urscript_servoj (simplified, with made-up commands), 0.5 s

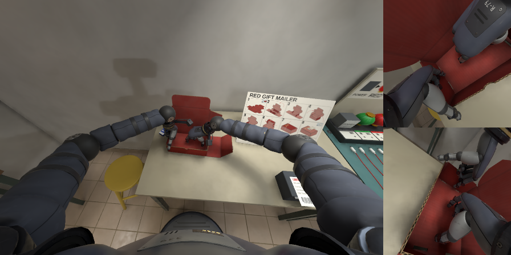R joints 60 25 -87 74 87 -40 -34, 544 -17 796, 1 1 -100, 27 96 1, 54, tips 16 -2 124, 15 90 125, 7 44 74, -10 41 66, -22 39 59. L joints 60 26 -77 84 54 -84 46, 520 112 838, -46 17 -87, -87 11 48, 72, tips 15 13 123, 15 -106 124, 6 -44 75, -10 -41 67, -21 -39 60. Torso joints 736. Base. Head 0 50. Camera 120 -2 1443, 65 0 -76, 0 -100 0
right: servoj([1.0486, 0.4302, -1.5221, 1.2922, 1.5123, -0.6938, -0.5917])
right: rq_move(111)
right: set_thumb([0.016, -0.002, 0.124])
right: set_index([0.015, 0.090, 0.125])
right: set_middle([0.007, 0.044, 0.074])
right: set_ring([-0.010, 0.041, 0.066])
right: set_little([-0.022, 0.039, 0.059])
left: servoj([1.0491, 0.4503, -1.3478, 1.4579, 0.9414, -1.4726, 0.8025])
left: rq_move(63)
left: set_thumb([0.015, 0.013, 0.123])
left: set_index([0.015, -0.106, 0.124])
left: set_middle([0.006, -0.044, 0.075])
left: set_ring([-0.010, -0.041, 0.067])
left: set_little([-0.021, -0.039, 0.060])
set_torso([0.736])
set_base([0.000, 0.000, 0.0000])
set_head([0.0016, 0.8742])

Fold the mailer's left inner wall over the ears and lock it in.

right: servoj([1.0257, 0.4103, -1.5258, 1.2419, 1.5250, -0.6875, -0.6323])
right: rq_move(170)
right: set_thumb([0.016, 0.009, 0.125])
right: set_index([0.016, 0.084, 0.126])
right: set_middle([0.007, 0.044, 0.068])
right: set_ring([-0.010, 0.041, 0.061])
right: set_little([-0.021, 0.039, 0.054])
left: servoj([1.0461, 0.4392, -1.3534, 1.4224, 0.9499, -1.4787, 0.7917])
left: rq_move(65)
left: set_thumb([0.015, 0.012, 0.123])
left: set_index([0.015, -0.105, 0.124])
left: set_middle([0.012, -0.043, 0.073])
left: set_ring([-0.013, -0.041, 0.068])
left: set_little([-0.021, -0.039, 0.059])
set_torso([0.734])
set_base([0.000, 0.000, 0.0001])
set_head([0.0026, 0.8725])
